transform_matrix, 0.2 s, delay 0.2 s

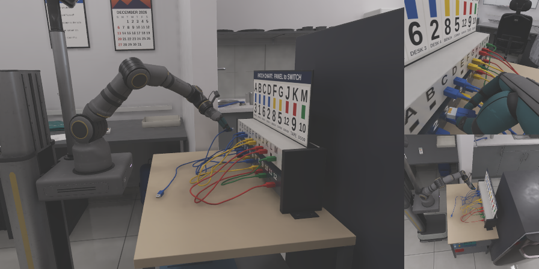R 592 65 157, 63 1 -78, 1 -100 0, 4, tips 13 27 104, 13 49 105, 5 38 53. Base. Camera 366 -1004 394, 10 97 -23, 99 -11 -3
matrix: 0.776 0.010 0.631 0.592 0.005 -1.000 0.010 0.065 0.631 -0.004 -0.776 0.157; gripper: 0.004; thumb: 0.013 0.027 0.104; index: 0.013 0.049 0.105; middle: 0.005 0.038 0.053
base: 0.000 0.000 0.000

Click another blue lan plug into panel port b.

matrix: 0.771 0.010 0.637 0.609 0.006 -1.000 0.008 0.064 0.637 -0.002 -0.771 0.147; gripper: 0.000; thumb: 0.014 0.039 0.100; index: 0.015 0.038 0.100; middle: 0.005 0.037 0.054
